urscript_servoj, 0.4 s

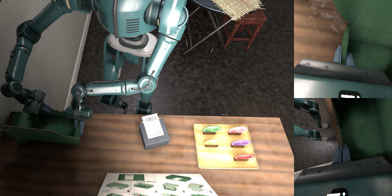R joints 41 45 -48 79 85 -82 -83, 473 -248 45, -9 44 -89, 98 21 0, 3. L joints 40 -8 -68 70 -6 -83 78, 518 -73 34, 64 12 -76, 19 -98 1, 10. Torso joints 429. Base. Camera 755 301 939, -50 -12 -86, -30 95 5
servoj([0.7114, 0.7872, -0.8338, 1.3796, 1.4753, -1.4343, -1.4420]) # right
rq_move(249) # right
servoj([0.6909, -0.1342, -1.1786, 1.2145, -0.0994, -1.4503, 1.3531]) # left
rq_move(231) # left
set_torso([0.429])
set_base([0.000, 0.000, 0.0000])

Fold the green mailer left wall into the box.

servoj([0.7119, 0.7811, -0.8389, 1.3549, 1.4720, -1.4398, -1.4521]) # right
rq_move(254) # right
servoj([0.6753, -0.1329, -1.1841, 1.1559, -0.1066, -1.3936, 1.3602]) # left
rq_move(235) # left
set_torso([0.428])
set_base([0.000, 0.000, -0.0002])
